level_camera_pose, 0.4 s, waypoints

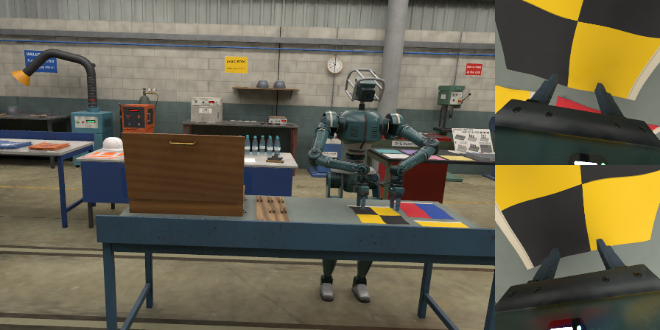R 665 631 2012, 0 100 -8, 0 -8 -100, 70. L 855 631 2004, 0 99 -10, 1 10 99, 70. Base. Camera 663, 1 20 98, 100 -3 0
R666658753500600492500492400070 L714658751500599490501510599070 B500500500

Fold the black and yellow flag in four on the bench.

R666658748500600501500501400070 L714659746500600499501501600070
